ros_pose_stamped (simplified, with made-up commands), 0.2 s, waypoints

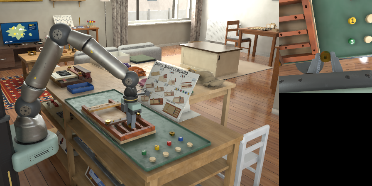R 327 -396 116, 1 -1 -100, -32 -95 0, 25. Base. Camera -559 -1156 693, 73 59 -34, 63 -78 0
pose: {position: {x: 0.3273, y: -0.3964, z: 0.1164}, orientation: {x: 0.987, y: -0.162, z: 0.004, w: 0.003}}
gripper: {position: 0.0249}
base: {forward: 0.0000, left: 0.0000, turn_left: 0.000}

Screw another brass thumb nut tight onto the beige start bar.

pose: {position: {x: 0.3376, y: -0.3537, z: 0.1313}, orientation: {x: 0.999, y: 0.041, z: 0.001, w: -0.001}}
gripper: {position: 0.0149}
base: {forward: -0.0001, left: 0.0000, turn_left: 0.000}
